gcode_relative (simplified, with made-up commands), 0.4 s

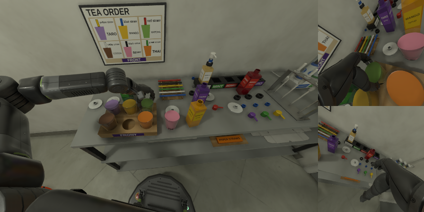R 382 -431 365, 0 0 -100, 100 0 0, 96, tips 15 -12 123, 21 106 124, 4 106 125, -13 107 122, -28 104 102. L 479 155 105, 0 -1 -100, -87 50 0, 70, tips 16 -5 124, 24 -90 125, 6 -90 125, -10 -43 56, -22 -42 51. Base. Head 10 45. Camera 111 13 531, 63 12 -76, 17 -98 -2

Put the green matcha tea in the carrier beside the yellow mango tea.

T2 G91 G1 X0.2 Y0.0 Z1.1 A0.1 B0.0 C-0.5 S78.4
T2 M100 (thumb) -0.1 9.9 -0.1
T2 M100 (index) 0.2 -7.5 -0.1
T2 M100 (middle) 0.0 -7.2 -0.1
